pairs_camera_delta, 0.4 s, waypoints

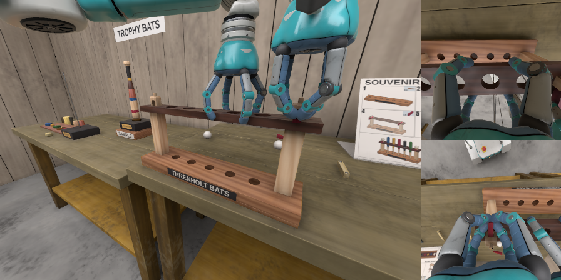R 123 -39 212, 4 93 38, -22 -36 91, 6, tips 0 -7 120, 7 0 120, 0 12 122, -13 0 122. L 50 -56 315, 1 94 35, 97 -9 21, 81, tips 0 48 123, 46 0 123, 0 -46 123, -45 0 123. Base. Head 13 20. Camera 232, 0 -94 -34

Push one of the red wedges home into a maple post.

R: position x=+8 y=-4 z=+12 rotation rx=+0.9 ry=+0.6 rz=-0.3 grip=-6 thumb thumb_x=+0 thumb_y=+8 thumb_z=-5 index index_x=-14 index_y=+0 index_z=-9 middle middle_x=+0 middle_y=-20 middle_z=-12 ring ring_x=+19 ring_y=+0 ring_z=-11 | L: position x=-2 y=+8 z=-2 rotation rx=-0.6 ry=+2.6 rz=+1.3 grip=-15 thumb thumb_x=+0 thumb_y=-28 thumb_z=-6 index index_x=-41 index_y=-1 index_z=-14 middle middle_x=+0 middle_y=+41 middle_z=-13 ring ring_x=+39 ring_y=-1 ring_z=-13 | base forward=+0 left=+0 turn_left=+0.0
